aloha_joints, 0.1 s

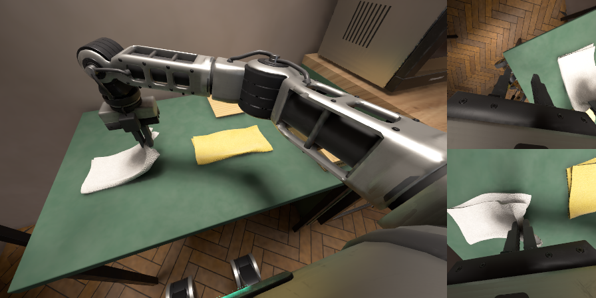R joints 85 -6 -81 61 -99 96 -109, 473 86 91, 0 0 -100, -7 -100 0, 8. L joints 122 87 -104 129 -77 103 -83, 300 340 172, 0 0 -100, 80 -60 0, 40. Torso joints 344. Base. Head -17 49. Camera 115 -23 415, 63 -20 -75, -30 -95 0
[2.126, 1.516, -1.813, 2.251, -1.347, 1.794, -1.456, 0.37, 1.475, -0.110, -1.409, 1.071, -1.735, 1.677, -1.908, 0.07, 0.344, 0.000, 0.000, 0.000, -0.302, 0.849]

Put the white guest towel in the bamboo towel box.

[2.126, 1.517, -1.813, 2.252, -1.348, 1.794, -1.457, 0.37, 1.495, -0.115, -1.399, 1.069, -1.726, 1.694, -1.883, 0.04, 0.344, 0.000, 0.000, 0.000, -0.302, 0.848]
